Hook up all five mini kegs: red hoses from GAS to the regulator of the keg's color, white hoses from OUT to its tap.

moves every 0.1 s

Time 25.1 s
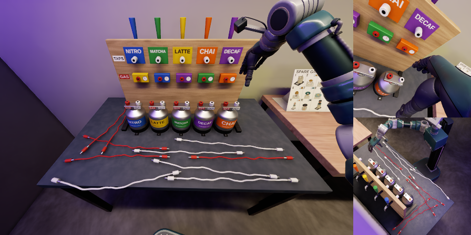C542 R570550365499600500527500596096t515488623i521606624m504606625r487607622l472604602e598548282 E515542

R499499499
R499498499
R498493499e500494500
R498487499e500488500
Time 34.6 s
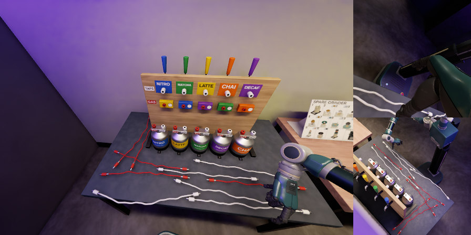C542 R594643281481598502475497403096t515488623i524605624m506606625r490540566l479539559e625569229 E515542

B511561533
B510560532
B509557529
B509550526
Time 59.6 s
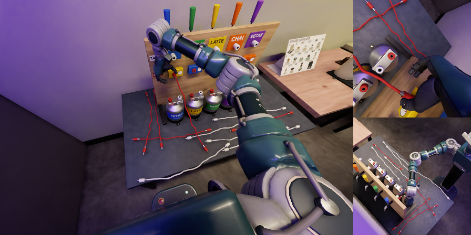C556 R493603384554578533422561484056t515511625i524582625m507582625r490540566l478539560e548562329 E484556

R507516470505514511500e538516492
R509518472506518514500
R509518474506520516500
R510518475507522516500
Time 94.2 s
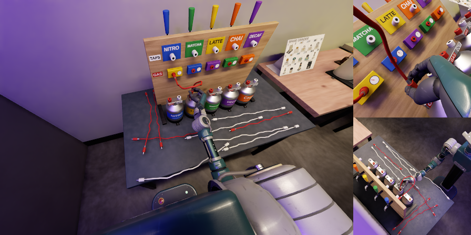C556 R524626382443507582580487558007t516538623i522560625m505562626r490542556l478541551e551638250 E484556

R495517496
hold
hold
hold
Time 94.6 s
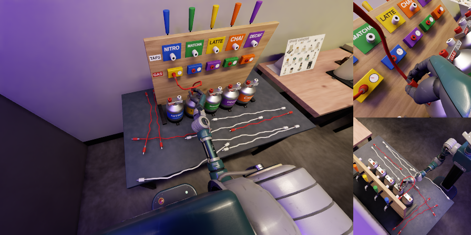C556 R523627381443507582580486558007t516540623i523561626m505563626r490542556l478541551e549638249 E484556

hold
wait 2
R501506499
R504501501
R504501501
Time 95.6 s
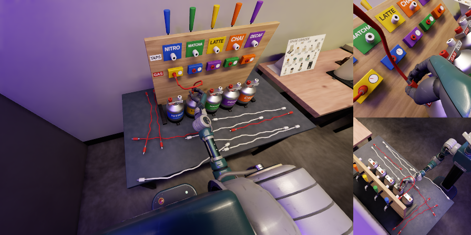C556 R524626382442509581580487559007t515538623i522559625m504562626r490542556l478541551e554637250 E484556

hold
hold
R499499499500500500500
hold
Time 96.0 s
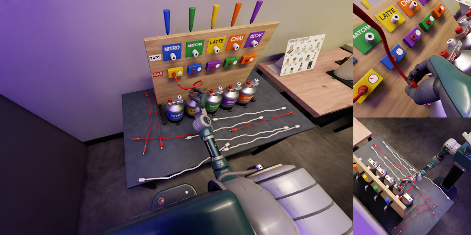C556 R524626382442510581580488559007t515538623i522559625m504561626r490542556l478541551e555637250 E484556

hold
hold
R499499499
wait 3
Rt505536481m501478489
Rt504530485i499482492m501481490r500500501
Rt502509496i501498498m502495496r500500503l501498502
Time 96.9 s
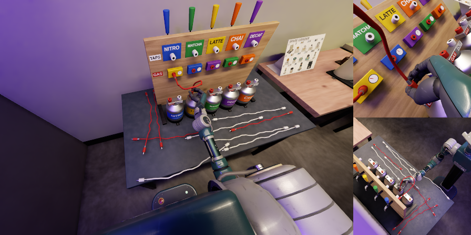C556 R524626382442510581580488559008t515537623i522559625m505561626r490542557l478541551e554637250 E484556

Rt500485501i502513500m502511499r501497505l501498506
Rt500479501i501516500m501516500r500499505l501498507
Rt500476501i501519500m500517500
Rt500487500i500509500m500509500r500500502l500500503
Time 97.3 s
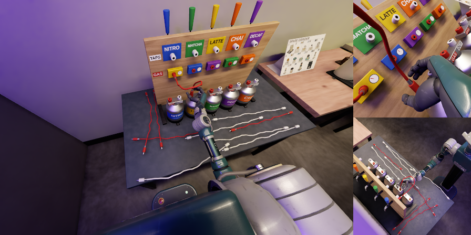C556 R524626382442510581580488559046t515517624i524577625m506578625r490541562l479539558e554637250 E484556

Rt500497500m500502500r500500502
Rr500500502
Rr500500502
Ri500499500m500499500r500500502
R503499494
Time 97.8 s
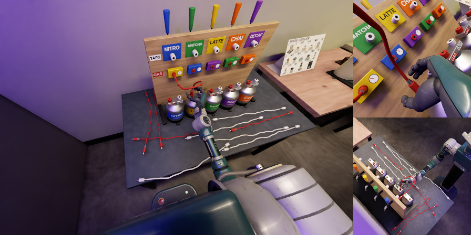C556 R524626381442510581580488559046t515516624i524578625m506578625r490541565l479539559e554637250 E484556

R510499487
R511499479
R507500472498499498500
R499500470496498494500e531491481
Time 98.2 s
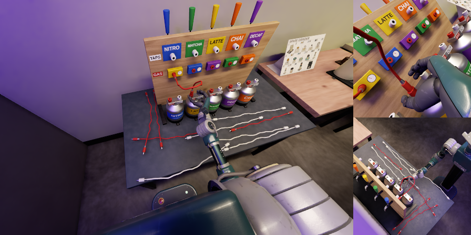C556 R528626372441513580579487560046t515516624i524577625m506577625r490541566l479539559e559636242 E484556

R492501472493496490500e541486491
R486502475490493485500e550480503
R483502477488490481500e555474516
R483503478487488479500e553470525
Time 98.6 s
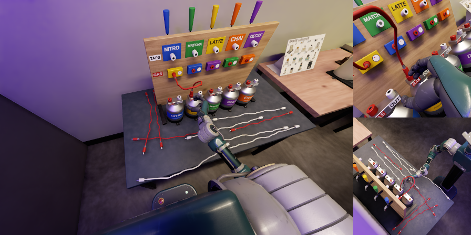C556 R521628361439539569568480571046t515516624i524577625m506577625r490541566l479539559e579628243 E484556

R482503479487487478500e546469532
R481503480488486477500e537470536
R480504480489484477500e528472536
R480505480491483478500e521474535
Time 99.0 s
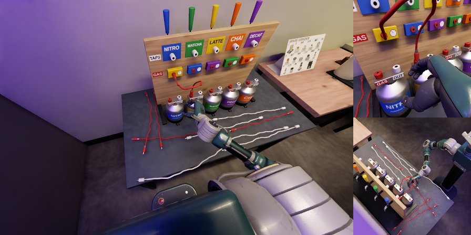C556 R513631351445570546542475587046t515516624i524577625m506577625r490541566l479539559e595616257 E484556

R480506480492482479500
R480507481493481479500
R479507481494480480500
R480508481495478482500
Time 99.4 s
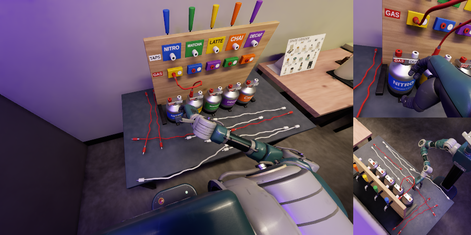C556 R505635342460588524507477597046t515516624i524577625m506577625r490541566l479539559e598609270 E484556

R480510481496477483500
R481511482497476484500
R481511482498475485500
R482511483499474486500
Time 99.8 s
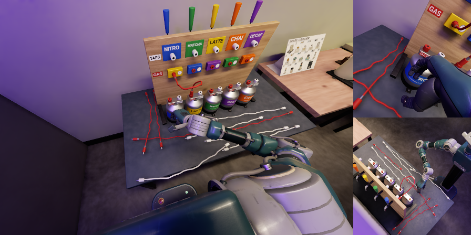C556 R498641334477597508467484593046t515516624i524577625m506577625r490541566l479539559e596605280 E484556

R483512483500473488500
R483513484501473490500
R484513485501473491500
R485513486501472492500
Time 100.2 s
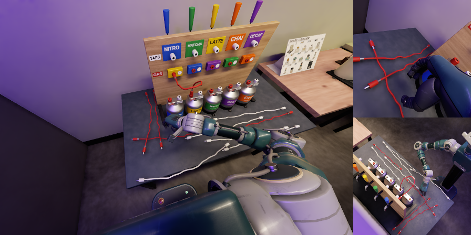C556 R491647327490600502431492571046t515516624i524577625m506577625r490541566l479539559e594603287 E484556

R485514486501472493500
R485514487501472494500
R486514488501471495500
R486514490501471496500
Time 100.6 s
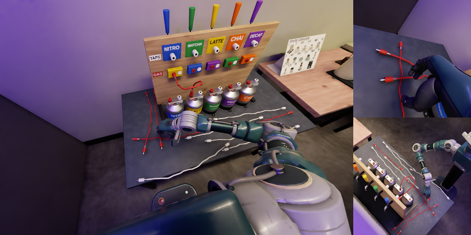C556 R486653322499600501406499535046t515516624i524577625m506577625r490541566l479539559e589601295 E484556

R486514491501471497500
R486515492501472497500
R485517492501474498500
R484519494501477498500
